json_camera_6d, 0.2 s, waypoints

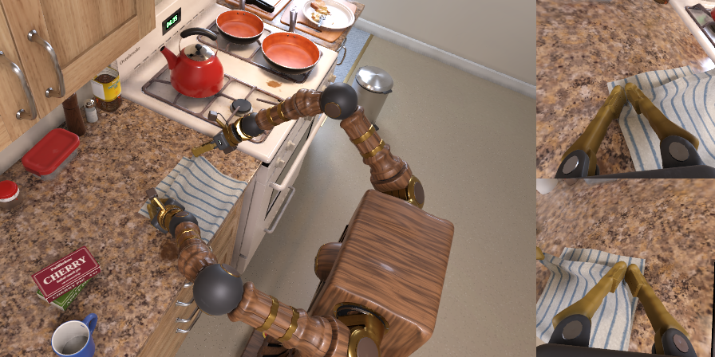R -222 -86 1384, -86 36 36, 23 -37 90, 0. L -324 78 1249, -56 -20 81, 57 -80 20, 1. Camera 1128, 16 -61 -77
{"right": {"position": [-0.222, -0.086, 1.384], "rotation": [-0.456, -0.858, -0.237, 0.227, -0.369, 0.901], "gripper": 0.000}, "left": {"position": [-0.324, 0.078, 1.249], "rotation": [-0.606, -0.570, -0.555, 0.569, -0.798, 0.199], "gripper": 0.001}}

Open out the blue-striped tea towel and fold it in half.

{"right": {"position": [-0.265, -0.081, 1.425], "rotation": [-0.569, -0.805, -0.169, 0.235, -0.356, 0.904], "gripper": 0.000}, "left": {"position": [-0.367, 0.081, 1.282], "rotation": [-0.700, -0.581, -0.416, 0.570, -0.805, 0.165], "gripper": 0.000}}
